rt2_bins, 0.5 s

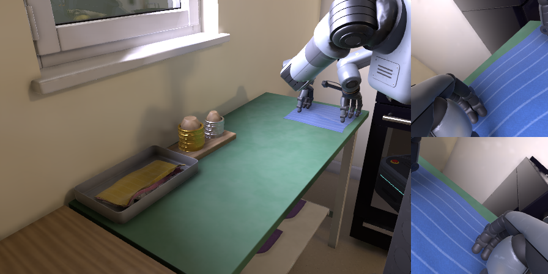R 554 -80 796, 1 -1 -100, 70 -71 1, 42, tips 17 6 123, 25 65 124, 6 65 124, -16 87 121. L 693 46 796, -1 0 -100, -64 77 0, 43, tips 17 -6 123, 25 -65 124, 6 -65 124, -16 -87 121. Base. Camera -682 654 1344, 90 -10 -43, -13 -99 -3

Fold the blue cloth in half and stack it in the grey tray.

0 128 128 128 128 128 128 142 128 128 128 128 128 128 128 128 128 128 128 128 128 128 128 128 128 128 232 132 98 126 128 128 128 128 128 128 128 128 128 128 128 128
